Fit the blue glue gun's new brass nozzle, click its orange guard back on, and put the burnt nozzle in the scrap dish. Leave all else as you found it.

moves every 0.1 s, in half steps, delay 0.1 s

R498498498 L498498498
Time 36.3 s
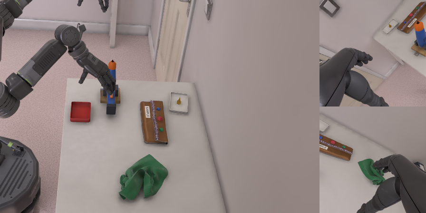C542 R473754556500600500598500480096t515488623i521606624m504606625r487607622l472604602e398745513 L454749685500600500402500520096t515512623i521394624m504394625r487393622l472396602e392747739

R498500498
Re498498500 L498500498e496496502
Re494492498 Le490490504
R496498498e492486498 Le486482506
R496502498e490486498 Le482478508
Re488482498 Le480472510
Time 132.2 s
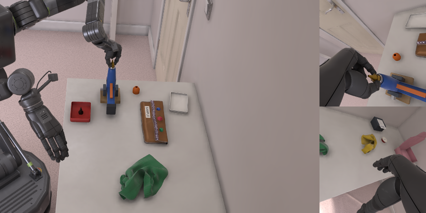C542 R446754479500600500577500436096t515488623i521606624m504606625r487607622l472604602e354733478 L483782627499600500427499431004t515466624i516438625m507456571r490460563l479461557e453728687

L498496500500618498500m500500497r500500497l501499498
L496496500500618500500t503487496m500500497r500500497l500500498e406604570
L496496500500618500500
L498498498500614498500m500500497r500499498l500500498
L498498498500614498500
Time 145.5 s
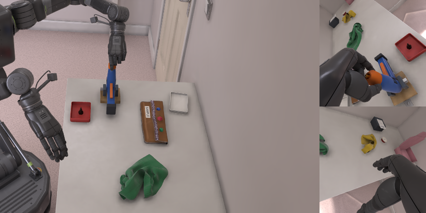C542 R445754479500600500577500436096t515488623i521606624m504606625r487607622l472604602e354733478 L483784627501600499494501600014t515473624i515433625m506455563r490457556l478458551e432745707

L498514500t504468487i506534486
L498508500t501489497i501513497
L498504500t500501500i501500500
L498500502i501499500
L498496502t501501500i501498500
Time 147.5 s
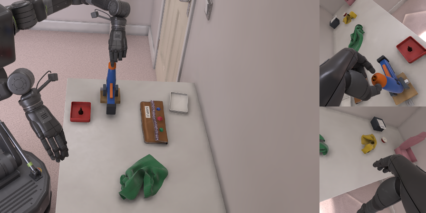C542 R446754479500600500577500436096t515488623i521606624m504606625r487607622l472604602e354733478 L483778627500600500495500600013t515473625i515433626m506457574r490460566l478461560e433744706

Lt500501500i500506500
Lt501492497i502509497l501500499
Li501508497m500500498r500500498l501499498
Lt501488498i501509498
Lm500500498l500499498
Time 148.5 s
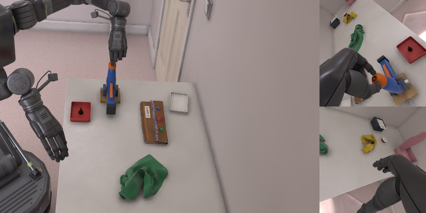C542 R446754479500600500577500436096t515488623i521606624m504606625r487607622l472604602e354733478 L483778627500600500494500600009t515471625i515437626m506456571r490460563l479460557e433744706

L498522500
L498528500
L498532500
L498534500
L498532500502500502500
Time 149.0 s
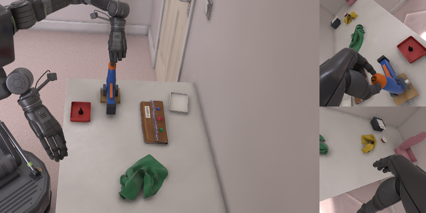C542 R445754479500600500577500436096t515488623i521606624m504606625r487607622l472604602e354733478 L483779627501600499494501600011t514472625i515437626m506456571r490460563l479460557e433744706

hold
hold
L498520502t501491498i501507498
L498508502t500497499i500502499
L500502502t500501500i500499500
L498496500t500502500i500499500
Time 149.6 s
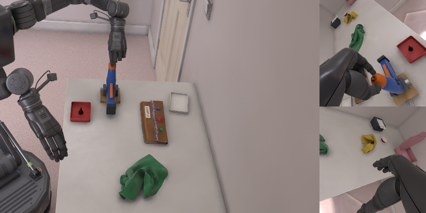C542 R446754478500600500577500436096t515488623i521606624m504606625r487607622l472604602e354733478 L483779627501600500494500600012t514473625i515437626m506456571r490460563l479460557e433744706

L498496500t500502500i500498500
Lt500503500i500498500
L498502500t500505500i499493500m500500501e500508498
L496506500t501506500i500489500m500500502r500500502l500500501
L498512500t501503500i500493500m500500502
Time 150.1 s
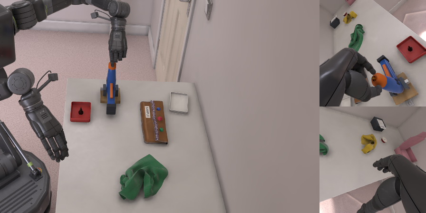C542 R446754479500600500577500436096t515488623i521606624m504606625r487607622l472604602e354733478 L483779627500600500494500600018t514477625i515433626m506456571r490460563l479460557e433745706

L498514498i500498500m500500502l500500502
L498514498t500499500r500500501
L496510500m500500501l500501501
hold
L498500500m500500501
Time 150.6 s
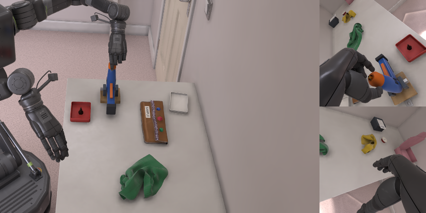C542 R446754479500600500577500436096t515488623i521606624m504606625r487607622l472604602e354733478 L483782627500600500494500600023t515480625i515426626m506456573r490460566l478460559e433745706

hold
hold
Lt500494500i500507500
hold
Lt500494499i500508499
Lt500498499i500503499
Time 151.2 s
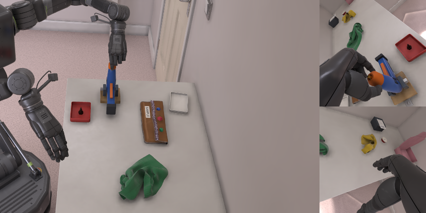C542 R446754479500600500577500436096t515488623i521606624m504606625r487607622l472604602e354733478 L483783627500600500494500600016t515476624i515432626m506457574r490460566l478461559e433745706

Lt502482495i503519494m500500499r500500499l501500499
Lt504466487i506534486m500500497r500500497l501500497
Lt506455478i509543476
Li508542477m500500497r500500497l501500497
Lm500500497r500500497
L498496498m500500497l500500498
Lt505457479m500500497r500500497l500500498
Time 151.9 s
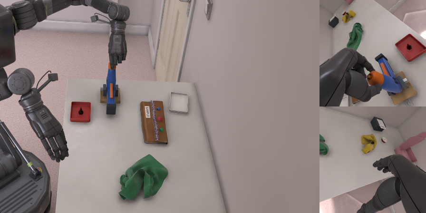C542 R446754479500600500577500436096t515488623i521606624m504606625r487607622l472604602e354733478 L483783627500600500494500600013t515473624i515434625m507456570r491460561l479461555e433746706

hold
Lm500500497r500499497l500499498
hold
Lm500500497r499499498
Lm500499498r499499499l500499499
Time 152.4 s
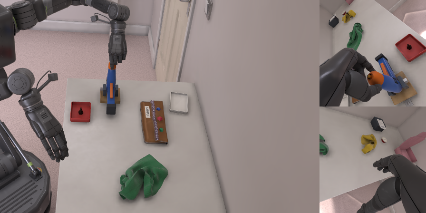C542 R446754479500600500577500436096t515488623i521606624m504606625r487607622l472604602e354733478 L483783627500600500494500600013t515473624i515434625m507456565r490459557l479460552e433745706

hold
hold
Lt506457479m500499499r500498499l500499499
hold
L498494498
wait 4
Lt502476493i503524492
L498492498t501500500i500501500
L498492498t500501500i501499500
L498492498t500501500i501498500
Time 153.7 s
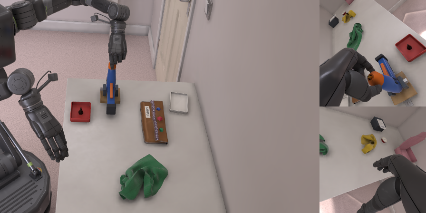C542 R446754478500600500577500436096t515488623i521606624m504606625r487607622l472604602e354733478 L483782627500600500494500600017t515476625i515433626m507455563r490457556l478458551e433745706

L498492500t500500499i500498499
L496490500t500501499i500497500
L496474500t500507499i500492500m500501504r500501504l500501503
L494452498t500513500i500487500m500502507
L486422496t500515500i500484500m500502507r500502507l501502506
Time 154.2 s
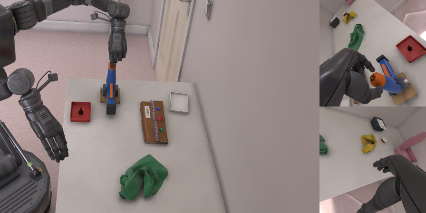C542 R446754478500600500577500436096t515488623i521606624m504606625r487607622l472604602e354733478 L483779627500600500494500600026t515481624i515426625m507455565r490458558l478459552e433745706

L472404494t500515500i500483500m500500506l500501503
L450398488t500515500i500484500m500500504r500499503l500500503
L432408484t500510500i500491500m499500503r500500502l500500502
L424436484i500497500r500500502
L430462486m500500501
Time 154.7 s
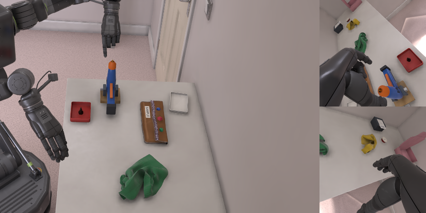C542 R446754478500600500577500436096t515488623i521606624m504606625r487607622l472604602e354733478 L473758624500600500494500600058t515503624i515403625m506457573r490459564l478460558e435744705

L454482492r500501501l501500501
L480492496
hold
Ll500501501
hold
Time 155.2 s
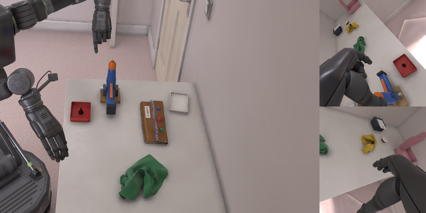C542 R446754479500600500577500436096t515488623i521606624m504606625r487607622l472604602e354733478 L466755623500600500494500600059t515504624i515403625m506457574r490460566l479460559e434744705

hold
hold
hold
hold
hold
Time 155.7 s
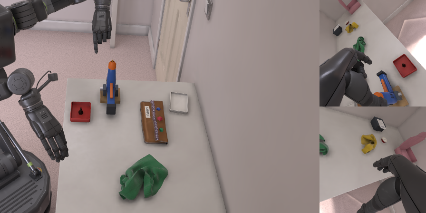C542 R446754479500600500577500436096t515488623i521606624m504606625r487607622l472604602e354733478 L466755623500600500494500600059t515504624i515403625m506457574r490460566l479461560e434744705

hold
hold
hold
hold
hold
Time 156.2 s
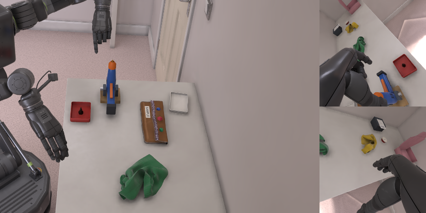C542 R446754479500600500577500436096t515488623i521606624m504606625r487607622l472604602e354733478 L466755623500600500494500600059t515504624i515403625m506457574r490460566l479461560e434744705

done
